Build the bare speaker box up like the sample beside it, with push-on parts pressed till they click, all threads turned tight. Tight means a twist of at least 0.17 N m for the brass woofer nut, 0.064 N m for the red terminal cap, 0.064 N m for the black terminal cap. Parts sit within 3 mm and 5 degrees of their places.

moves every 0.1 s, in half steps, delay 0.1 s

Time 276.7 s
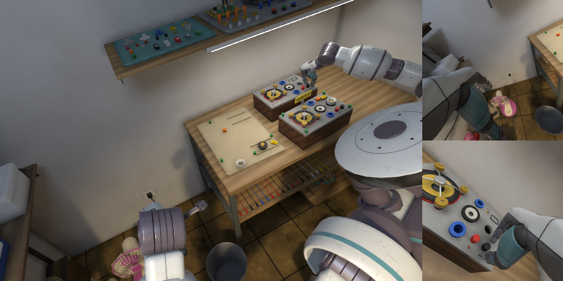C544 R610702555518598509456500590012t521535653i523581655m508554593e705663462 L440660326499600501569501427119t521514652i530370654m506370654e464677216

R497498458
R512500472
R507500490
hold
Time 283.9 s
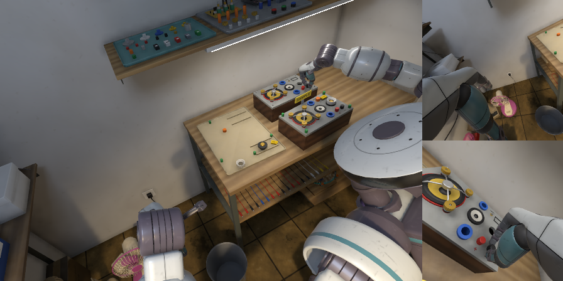C544 R608702552519598509456500590002t522540653i525573655m508554590e705663461 L440660326500600501569501427119t521514652i530370654m506370654e464677216

R500500503500526500500i502483494m500500496
R500500503500534500500m500500496
R501500502499534498500t503517495m500500496
R501500502499534498500e474490519
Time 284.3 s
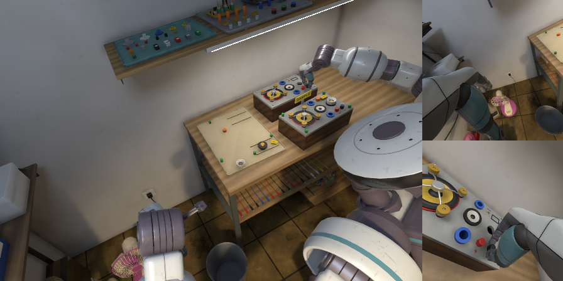C544 R608702552519598506471500596002t520541653i525572655m509554586e703663463 L440660325500600501569501427119t521514652i530370654m506370654e464677216

R502500503500534500500m500500496
R501500502500534500500
R503500500499534498500t505518494m500501497
R501500502499534498500
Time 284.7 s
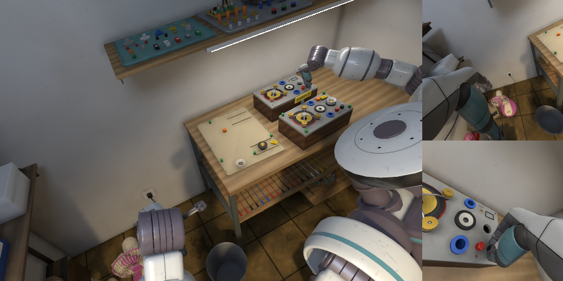C544 R608702553520598501496500600002t519541653i525572655m509554581e698661467 L440661325500600501569501427119t521514652i530370654m506370654e464677216

R503500500500534497500e471488518 Le500498500
R503500500500534497500t506515496i501487496m500501498
R503498500500534500500t507517495i501486495m500501499
R503500500500534500500t508518494i502485494
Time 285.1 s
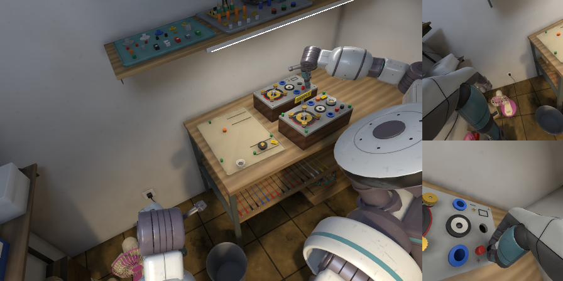C544 R608702553520598496520500598002t518541653i525572655m509555579e692660470 L440661326500600500569501427119t521514652i530370654m506370654e464677216

R503500500499532498500
R503498498499520498500
R503498498499508498500
R503498498
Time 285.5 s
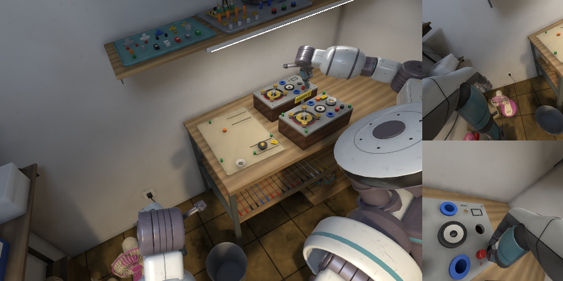C544 R608702553518598492540500592002t519541653i525571654m509556579e686659473 L440661326500600500569501427119t521514652i530370654m506370654e464677216

hold
Rt506514497i501489497
Rt502505499i500496499
Rt500499500i500501500
hold
Rt501499500
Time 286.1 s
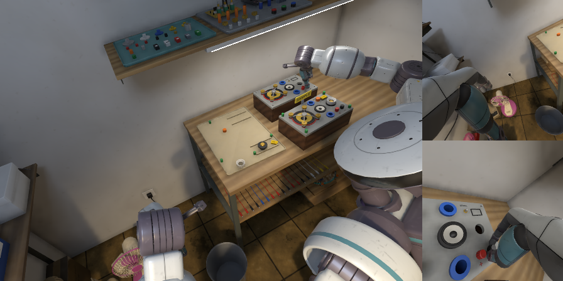C544 R608702553519598491541500591004t518540653i525572655m509556579e686659473 L440661326500600501569501427119t521514652i530370654m506370654e464677216

Ri500500499
Rt500497500i499502500
Rt500496499i500503499
Ri500503500
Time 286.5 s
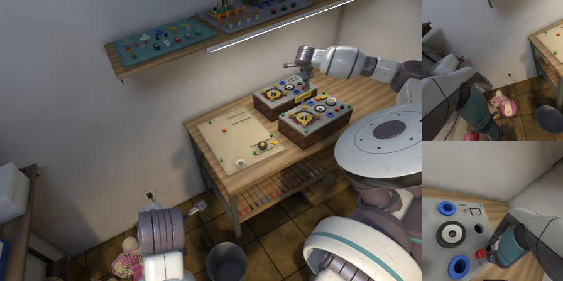C544 R609702553519598491541500591007t519538653i525575654m509556579e686659473 L440660326500600501569501427119t521514652i530370654m506370654e464677216

Rt500499500i500502500
R500500500500498500500t501500501i499502501m500499504
R500500500500486500500i499502501m500500507
R499500498500474500500t502500500i499502500m500500507
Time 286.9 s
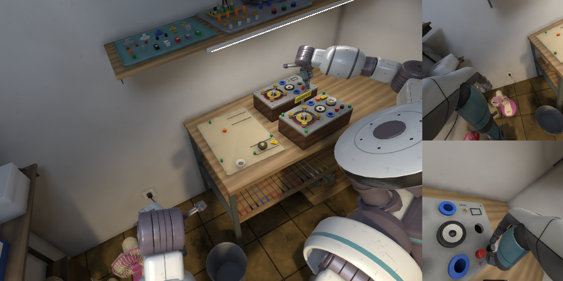C544 R608702553519598491540500592011t519535653i524578655m509555581e686659473 L440660326500600501569501427119t521514652i530370654m506370654e464677216

R499500498500466500500m500500506
R499500498501466502500t501500500i499501500m500501504
R499500498501466502500m500500503
R499500498500466500500m500500503
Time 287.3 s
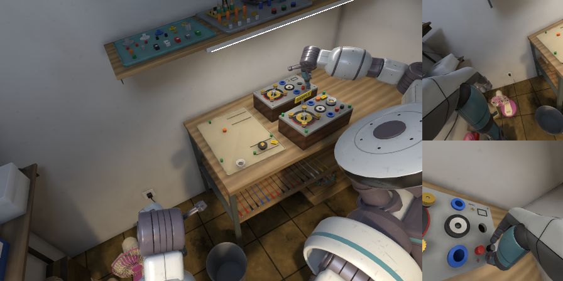C544 R608702553521598496517500599012t521535653i523580655m509555588e692660470 L440660326500600501569501427119t521514652i530370654m506370654e464677216

R500500497500466500500t501500500
R500500497498466501500m500500502
R502500499500468503500m500500502
R500500500501468502500
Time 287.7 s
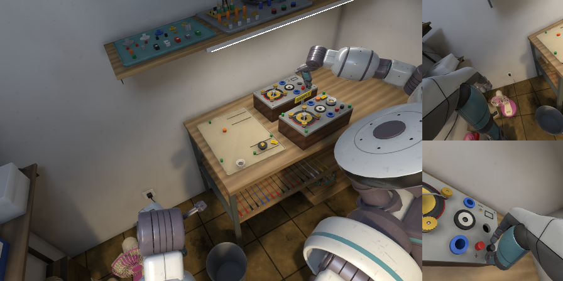C544 R608702553521598501492501600012t521536653i523580655m509555591e697661467 L440660326500600501569501427119t521514652i530370654m506370654e464677216

R502500499501466502500m500499502
R500500497500466500500
R500500497498466501500
R500500500498468501500
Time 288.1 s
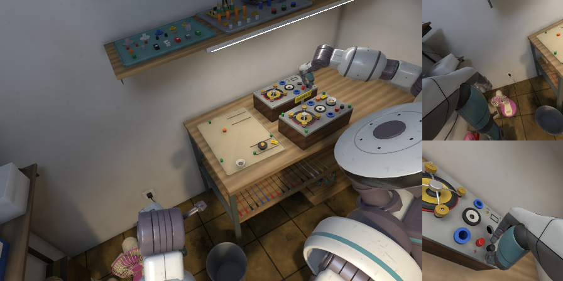C544 R608702552520598507467500595011t521536653i523580655m509554593e703662463 L440660326500600501569501427119t521514652i530370654m506370654e464677216

R501500502501480502500
hold
hold
Rt500501500i500498500
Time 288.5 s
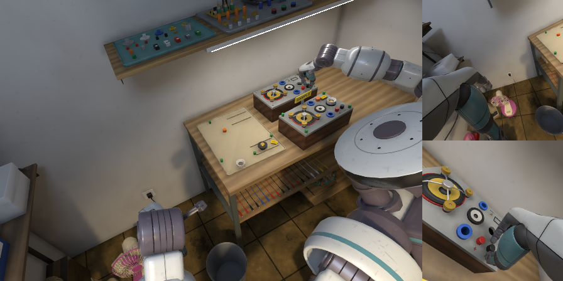C544 R608702553519598509456500590011t521536653i523580655m509554593e705663461 L440660326500600501569501427119t521514652i530370654m506370654e464677216

Rt500504500i501494500
hold
Rt500504500i501494500
Rt500501500i501494500
Rt500499500i500498500
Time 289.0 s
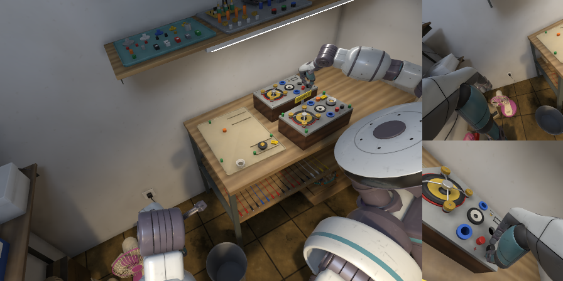C544 R608702553519598509456500590005t522539653i524575655m509554593e705663461 L440660326500600501569501427119t521514652i530370654m506370654e464677216

Rt500506499i501493498m500500499
Rt501513496i502488495m500499496
R502500499500502500500t502518495i503483494
R500500500500514500500m500500496
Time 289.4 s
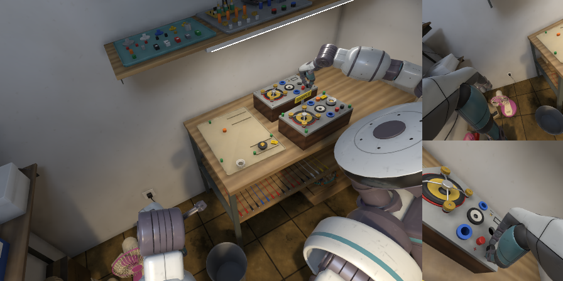C544 R608702553519598509456500590003t522540653i524572655m509554591e705663461 L440660326500600501569501427119t521514652i530370654m506370654e464677216

R500500500500526500500t501517495i502483494m500500496
R498500501500532500500i502483494m500500496
R498500501500534500500t503516495m500500496e476490517 Le498500501
R501498502499534498500
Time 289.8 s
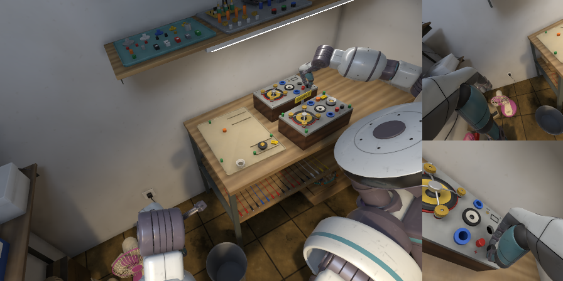C544 R608702553520598505474500596002t519541653i524572655m509554586e703663463 L440660326500600501569501427119t521514652i530370654m506370654e464677216

R501498502499536498500t505517495m500500496
R501500502499536498500
R503500500500534500500t506517495m500500496
R503500500500534500500
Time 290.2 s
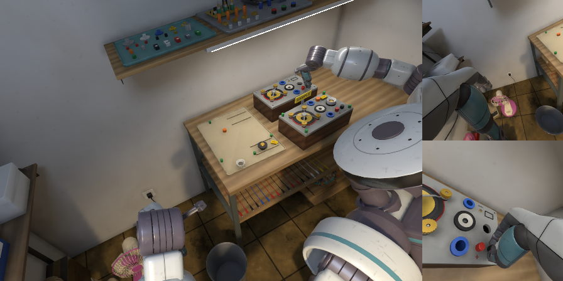C544 R608702553520598500499500600002t518540653i524571655m509554582e697661467 L440660326500600501569501427119t521514652i530370654m506370654e464677216

R504500499499534498500
R504500499499534498500t508517495m500502499
R504500499499534498500
R507500500499536498500
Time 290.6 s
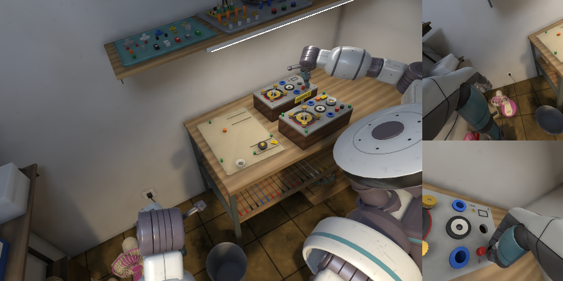C544 R607702553519598495523500597001t520541653i524571655m509555579e691660470 L440661326500600500569501427119t521514652i530370654m506370654e464677216

R506500498499532498500
R506500498500520497500
R507500495500508497500
hold
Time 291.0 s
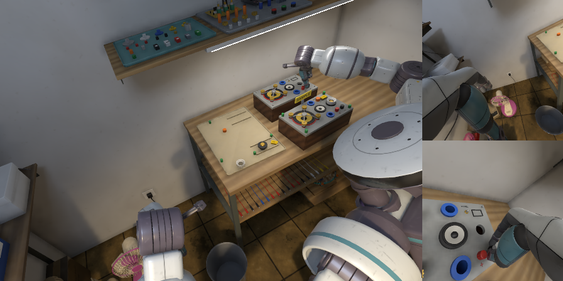C544 R607702553518598492540500592001t522542653i525570654m509556579e686660473 L439661326500600500569501427119t521514652i530370654m506370654e464677216

hold
Rt503512497i502489496
Rt501504499i501496499
Rt500499500i500501500
hold
Rt500499500i499501500
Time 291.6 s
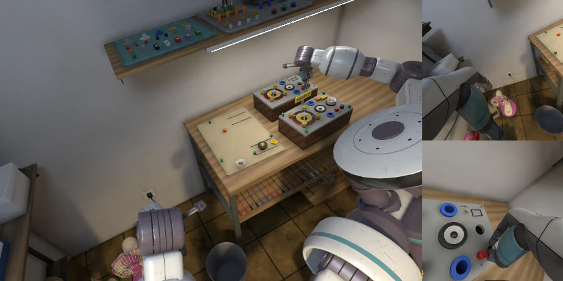C544 R608702553519598492541500591003t522540653i525572655m509556579e686660474 L440661326500600501569501427119t521514652i530370654m506370654e464677216

hold
Rt499497500i499502500
Rt499495500i499507499m500499503
Rt499494500i499508499m500498505
Rt499497500m500499509
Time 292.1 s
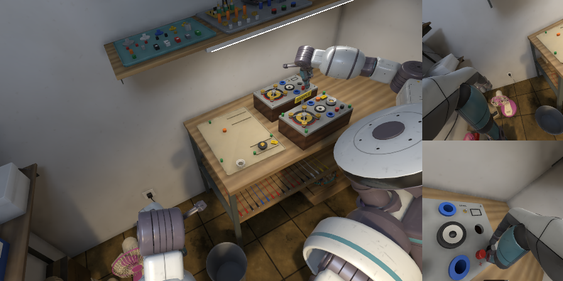C544 R609702553519598492541500591008t522537653i524575655m509556580e686660473 L440660326500600501569501427119t521514652i530370654m506370654e464677216

R498498501t499500500i499502500m500500508
R498490501t500502500e500490500
R500480500
R502470499m499500503
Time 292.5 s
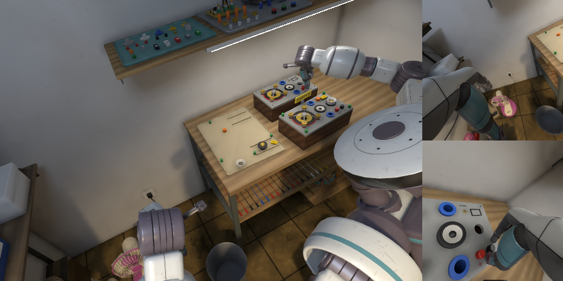C544 R608701553519598492541500591013t521535653i523581654m509554589e686659473 L440660326500600501569501427119t521514652i530370654m506370654e464677216

R499464498i500501500m499500503
R493458493498492501500t500499500
R487460485498482501500
R481464474501472502500m500500501
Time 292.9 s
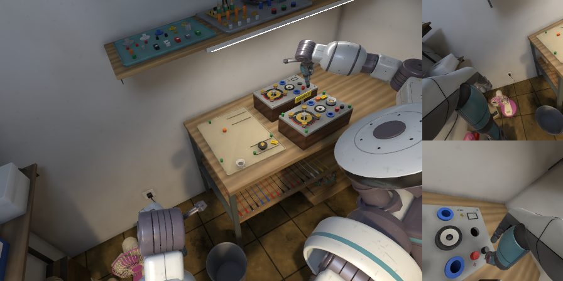C544 R608694552519598492539500592012t521536653i523582654m508554592e686657473 L440660326500600501569501427119t521514652i530370654m506370654e464677216

R477470467502466503500
R474476464500462503500
R472480464500462503500
R473482465500462503500
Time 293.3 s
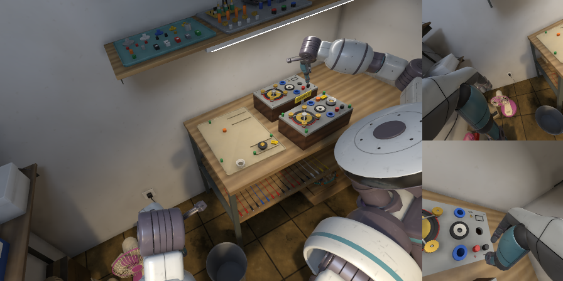C544 R603687546519598497516500599013t521535653i523582654m508554593e690657471 L440660325500600501569501427119t521514652i530370654m506370654e464677216

R473486465500462503500
R474486464500462503500
R474488464499462506500
R472490464498462504500
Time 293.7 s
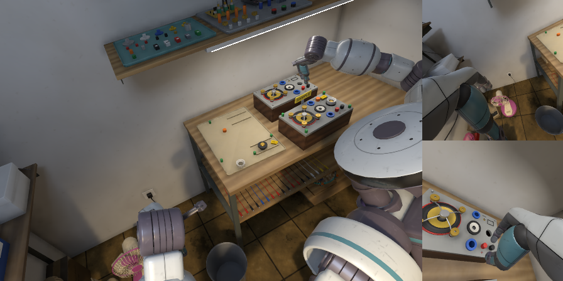C544 R597684539518598502488500599013t521535653i523582654m508554593e695658468 L440660326500600501569501427119t521514652i530370654m506370654e464677216

R473492465498462504500
R473492465498460504500
R473492465498460504500e518496487 Le500498500
R474494464498462504500
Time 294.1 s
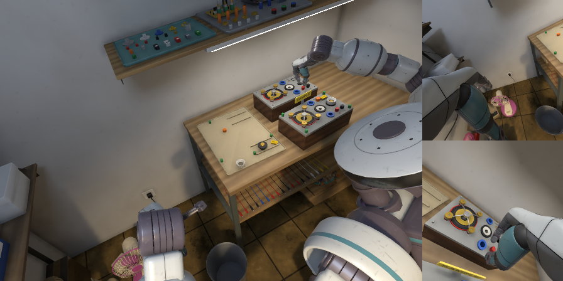C544 R591682531515599506460500592013t521535653i523582654m508554593e699659466 L440660326500600501569501427119t521514652i530370654m506370654e464677216

R476494466498462504500
R474496467497462502500
R471496467497462502500
R473498465497462502500
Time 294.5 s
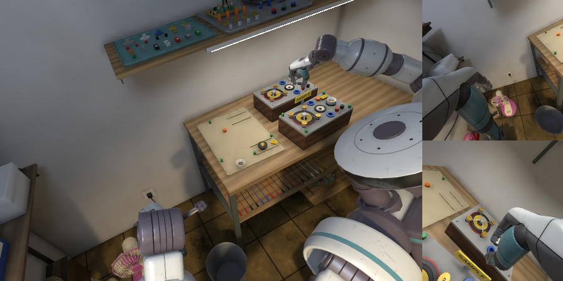C544 R586680524511599509436500577013t521535653i523582654m508554593e701658464 L440660326500600501569501427119t521514652i530370654m506370654e464677216

R474498467497462502500
R474500467495462503500
R475500469495464503500
R486500480497476502500
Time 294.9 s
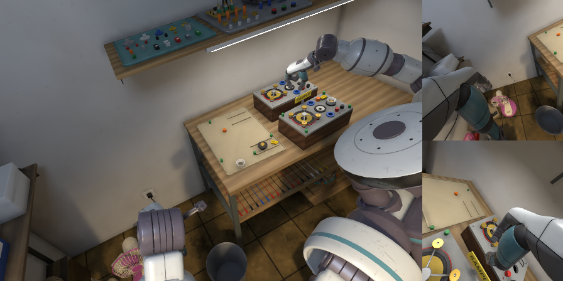C544 R579680516507599510417500556013t521535653i523582654m508554593e702659464 L440660326500600501569501427119t521514652i530370654m506370654e464677216

R495500493
hold
hold
hold
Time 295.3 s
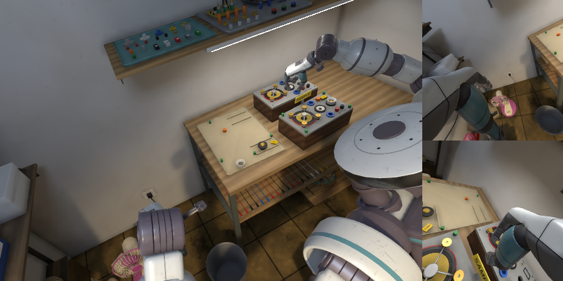C544 R578680514505599509412500547013t521535653i523582654m508554593e702659464 L440660326500600501569501427119t521514652i530370654m506370654e464677216

hold
R498502501
hold
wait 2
R490500485500484500500
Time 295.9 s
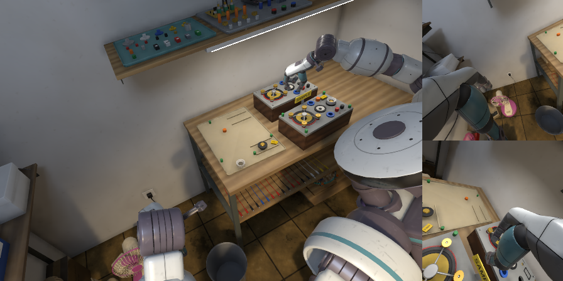C544 R577680514505599509412500547013t521535653i523582654m508554593e702659464 L440660326500600501569501427119t521514652i530370654m506370654e464677216

R477502472498468501500
R471502467498462501500
R471504467497462500500
R473504465497462500500
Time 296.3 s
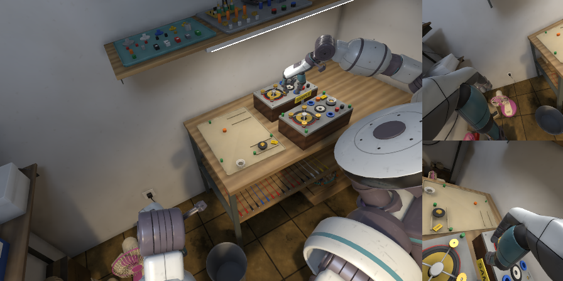C544 R574680509503600509405500530013t521535653i523582654m508554593e700659465 L440660326500600501569501427119t521514652i530370654m506370654e464677216

R474504467496462501500e484492509
R474506467496460501500e483492510
R474506467496460501500e477494512
R473512465496462501500e474498516
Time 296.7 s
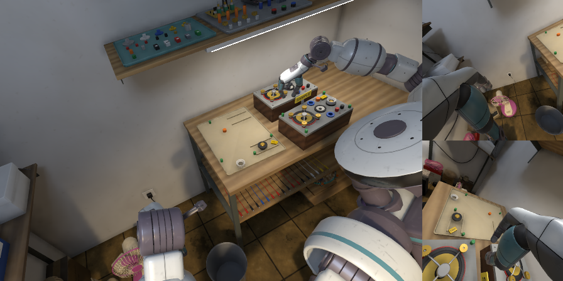C544 R568681502500600508400500502013t521535653i523582654m508554593e697658467 L440660326499600501569501427119t521514652i530370654m506370654e465677216

R471508467497462500500
R471510467497462500500
R472512468497462500500
R472516468496462498500
